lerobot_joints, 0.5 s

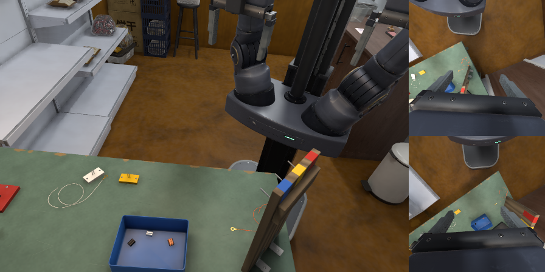R joints -51 26 -31 64 -6 102 21, 437 -88 409, 0 0 -100, 0 100 0, 110. L joints -21 10 2 69 -20 108 18, 396 205 440, 0 0 -100, 0 100 0, 110. Torso joints 494. Base. Camera 966 147 634, -67 -36 -65, -54 84 8
{"right_j1.pos": -51.2, "right_j2.pos": 25.6, "right_j3.pos": -30.6, "right_j4.pos": 63.8, "right_j5.pos": -5.9, "right_j6.pos": 101.6, "right_j7.pos": 21.4, "right_grip.pos": 100, "left_j1.pos": -21.2, "left_j2.pos": 9.6, "left_j3.pos": 1.8, "left_j4.pos": 69.0, "left_j5.pos": -19.7, "left_j6.pos": 108.4, "left_j7.pos": 17.9, "left_grip.pos": 100, "t1.pos": 493.7, "forward.pos": 0.0, "left.pos": 0.0, "turn_left.pos": 0.0}

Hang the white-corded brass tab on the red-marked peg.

{"right_j1.pos": -51.3, "right_j2.pos": 25.5, "right_j3.pos": -30.7, "right_j4.pos": 63.9, "right_j5.pos": -6.0, "right_j6.pos": 101.6, "right_j7.pos": 21.5, "right_grip.pos": 100, "left_j1.pos": -21.2, "left_j2.pos": 9.6, "left_j3.pos": 1.8, "left_j4.pos": 69.1, "left_j5.pos": -19.7, "left_j6.pos": 108.4, "left_j7.pos": 17.9, "left_grip.pos": 100, "t1.pos": 493.6, "forward.pos": 0.8, "left.pos": -34.2, "turn_left.pos": 4.7}
